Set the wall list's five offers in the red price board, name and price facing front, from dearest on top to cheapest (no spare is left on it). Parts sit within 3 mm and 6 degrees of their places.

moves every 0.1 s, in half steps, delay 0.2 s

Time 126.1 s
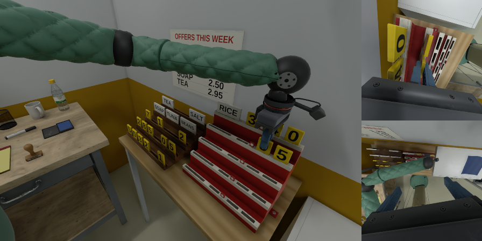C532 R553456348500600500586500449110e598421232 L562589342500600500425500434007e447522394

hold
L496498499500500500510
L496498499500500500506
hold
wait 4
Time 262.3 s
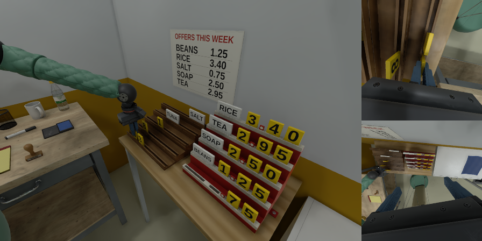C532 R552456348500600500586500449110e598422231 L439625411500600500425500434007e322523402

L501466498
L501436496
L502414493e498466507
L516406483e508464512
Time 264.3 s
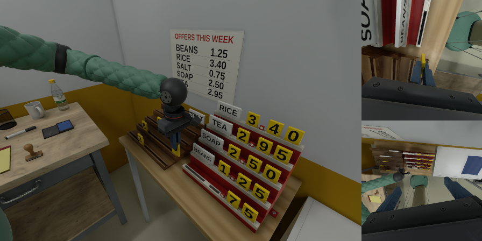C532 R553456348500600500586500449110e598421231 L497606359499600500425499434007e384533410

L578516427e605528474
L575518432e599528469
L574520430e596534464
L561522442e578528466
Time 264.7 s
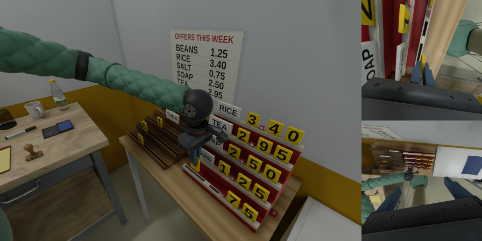C532 R553456347500600500586500449110e598421231 L514611343499600500425499434007e406540405

L546524454
L526520474
L511516487
L501508496
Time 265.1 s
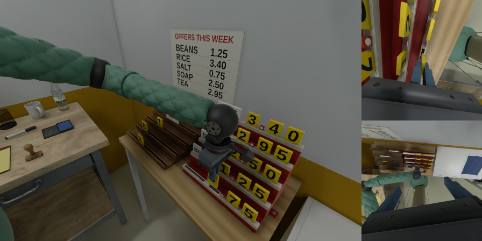C532 R553456347500600500586500449110e598421231 L525616333499600500425500434007e419545399

L497502497
hold
hold
hold
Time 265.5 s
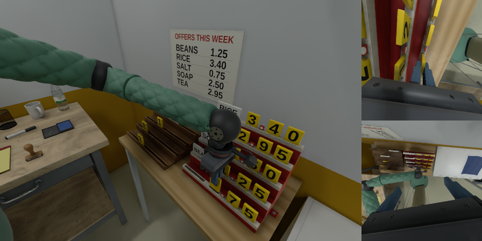C532 R553456348500600500586500449110e598421231 L525617332500600500425500434007e419546398

hold
hold
hold
L494496502
hold
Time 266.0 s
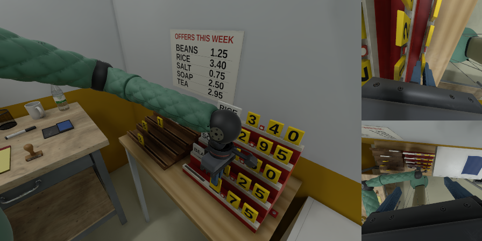C532 R553456347500600500586500449110e598421231 L526617332500600500425500434007e419546398

hold
L496498499
hold
hold
L498500499
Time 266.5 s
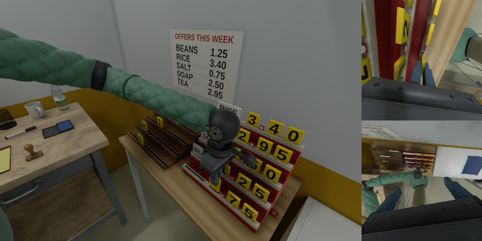C532 R553456348500600500586500449110e598421231 L525617333500600500425500434007e419546398

L498504499
L498510499
L498514501
L498514501
L498514499500500500500
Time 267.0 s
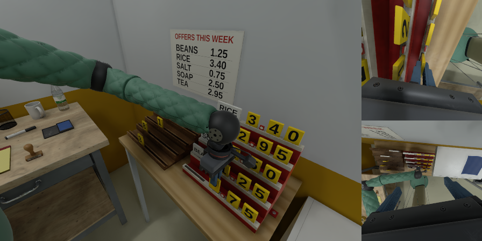C532 R553456348500600500586500449110e598421231 L525619333500600500425500434007e419547398

L498510499
L498504499
hold
hold
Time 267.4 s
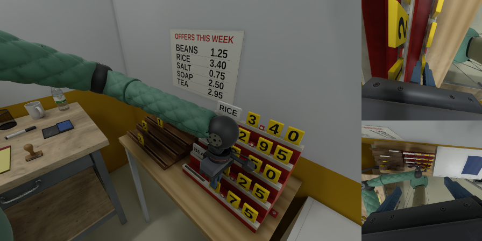C532 R553456348500600500586500449110e598421231 L525622333500600500425500434007e419548397

L496500499500500500510
L496500499500500500506
hold
hold
L498496501
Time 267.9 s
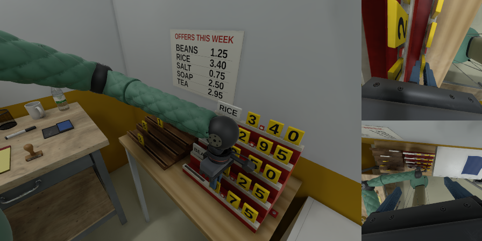C532 R553456348500600500586500449110e598421231 L525623333500600500425500434015e418548397

hold
hold
hold
hold
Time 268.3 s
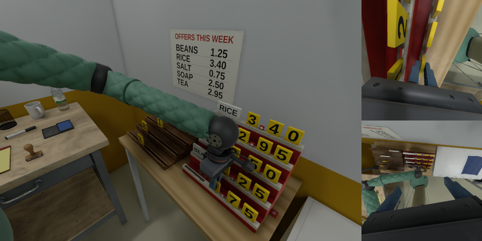C532 R553456348500600500586500449110e598421231 L525623333500600500425500434013e418548397

L498498499
hold
hold
hold
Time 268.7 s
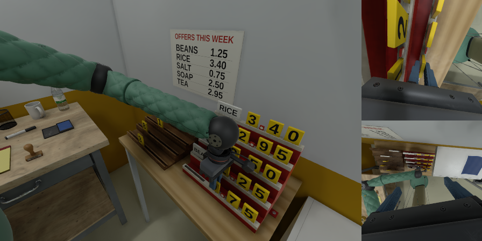C532 R553456348500600500586500449110e598421231 L525623333500600500425500434013e419548397

hold
hold
hold
L498494499500500500509
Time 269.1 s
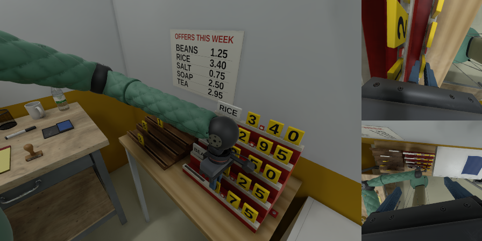C532 R553456348500600500586500449110e598421231 L525623333500600500425500434013e419548397

L498482499
L498466499
L498438501
L497416503
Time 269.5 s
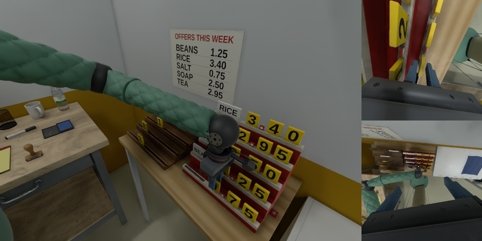C532 R553456348500600500586500449110e598421231 L525619333500600500425500434022e419547398

L495400512e504448522
L495398526
L492404548
L491418565
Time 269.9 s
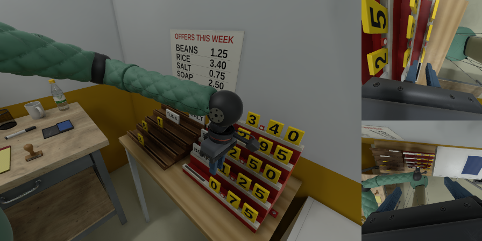C532 R553456348500600500586500449110e598421231 L525600336500600500425500434022e418536402

L487432582
L485444591
L486456599
L487466603
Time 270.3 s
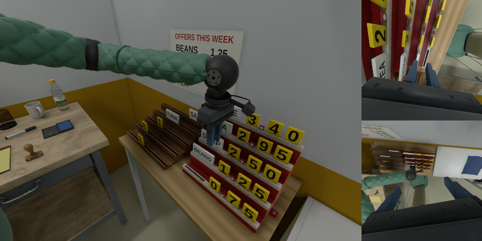C532 R553456348500600500586500449110e598421231 L523585353500600500425500434022e410527408

L487472605e461472517
L485480606e462474514
L486486608e468480511
L486490608
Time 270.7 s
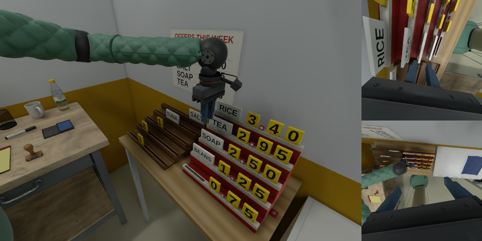C532 R553456348500600500586500449110e598421231 L521580375500600500425500434022e400520412

L485498606
L485506606
L485520597
L487536589
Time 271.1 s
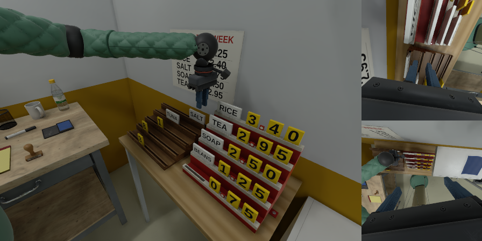C532 R553456348500600500586500449110e598421231 L519579398500600500425500434022e393518414

L490548563
L494552537e509522494
L496542516e513518494
L497524503
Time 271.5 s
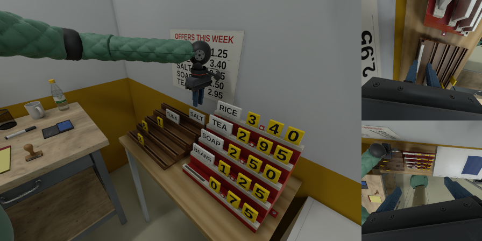C532 R553456348500600500586500449110e598421231 L517589413500600500425499434022e391521414

L496512499
hold
hold
L498498499
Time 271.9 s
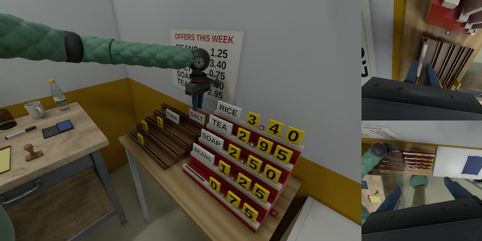C532 R553456347500600500586500449110e598421231 L517593414500600500425500434022e391522413

hold
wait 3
L498508499
L496520499
L496532499
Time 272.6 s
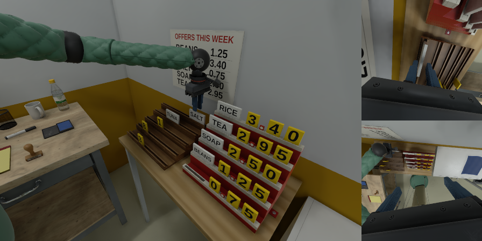C532 R553456348500600500586500449110e598421231 L517594414500600500425500434022e391523413

L498534499
L498528499499500498500
L498518499
L498508499
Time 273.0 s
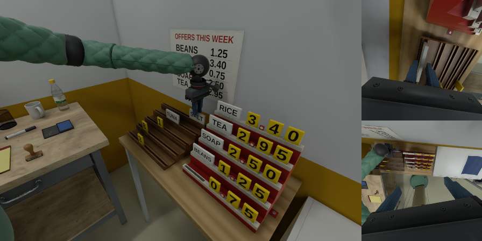C532 R553456348500600500586500449110e598421231 L517601414500600500425500434022e391526412

hold
hold
L498496499500500500478
hold
hold
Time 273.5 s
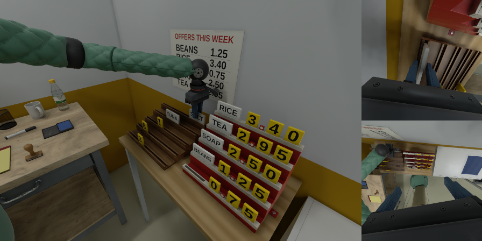C532 R553456347500600500586500449110e598421231 L517603414500600500425500434022e391527412

hold
hold
hold
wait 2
L496482499
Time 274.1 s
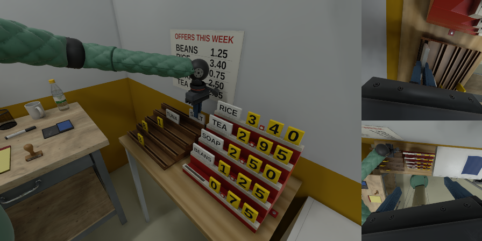C532 R553456348500600500586500449110e598421231 L517603414500600500425500434007e391527412

L496464499
L496438495e508472506
L497416488
L494400479
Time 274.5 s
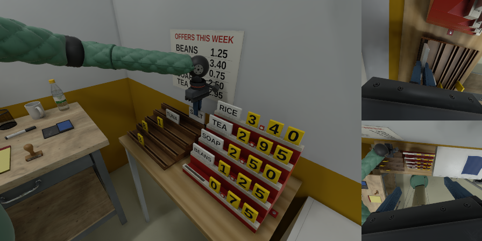C532 R553456348500600500586500449110e598421231 L517596413500600500425500434007e390524413

L492400463
L491412442
L490430424e509478504
L487454406e517484502
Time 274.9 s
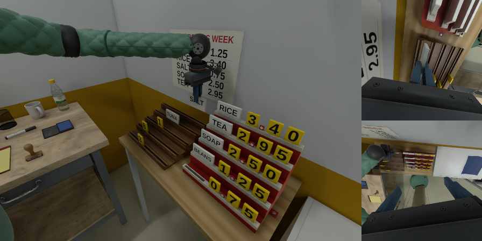C532 R553456347500600500586500449110e598421231 L516576406500600500425500433007e389516415

L487478398
L487502392
L486516396
L485532398
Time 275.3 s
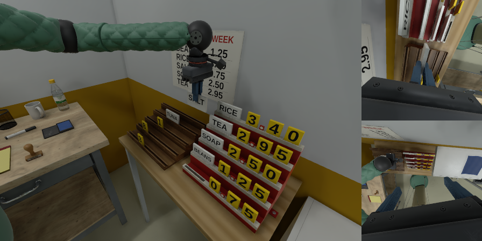C532 R553456347500600500586500449110e598421231 L513571384500600500425501434007e390514415

L485544400
L486558411
L487568423e524548483
L488584435e522550482
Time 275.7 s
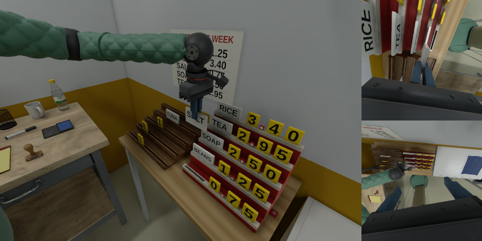C532 R553456348500600500586500449110e598421231 L511580364500600500425500434007e394523413

L492590448
L494598462
L496592476
L494582485
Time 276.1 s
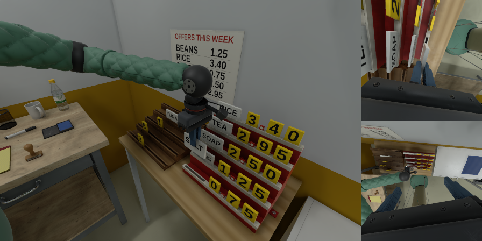C532 R553456348500600500586500449110e598421231 L510600352500600500425500434007e397534409

L495568491
L497544497
L498524499
L498512499
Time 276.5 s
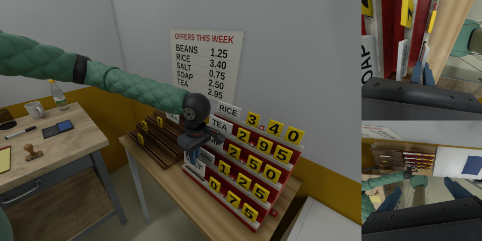C532 R553456348500600500586500449110e598421231 L509615350500600500425500434007e397542405

L498504499
hold
hold
L498500501
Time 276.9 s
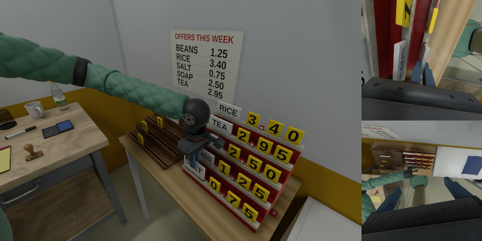C532 R553456347500600500586500449110e598421231 L509617350500600500425500434007e397543405

L498504501
L498508499
L498512499
L498514499e512502497
L498516499e512502497
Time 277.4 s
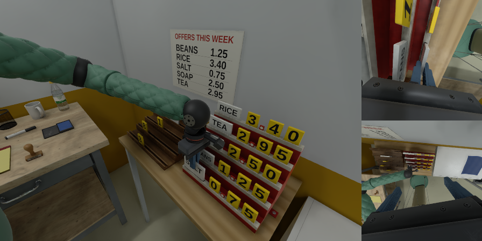C532 R553456348500600500586500449110e598421231 L509619350500600500425500434007e397544405

L498510499501500502500e509506495
L496504499
L496500501
hold
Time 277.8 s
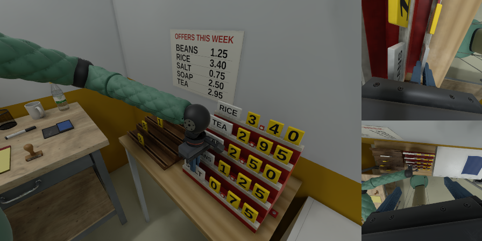C532 R553456348500600500586500449110e598421231 L510622350500600500425500434007e398545404

hold
hold
L498500499502500499510
L498500499502500499506
hold
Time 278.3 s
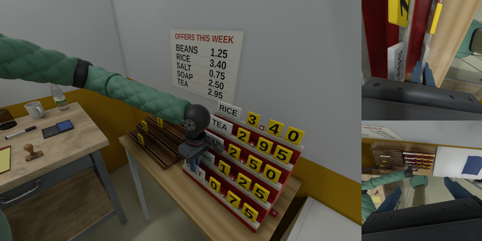C532 R553456348500600500586500449110e598421231 L510622350500600500425500434007e398545404

hold
hold
hold
hold
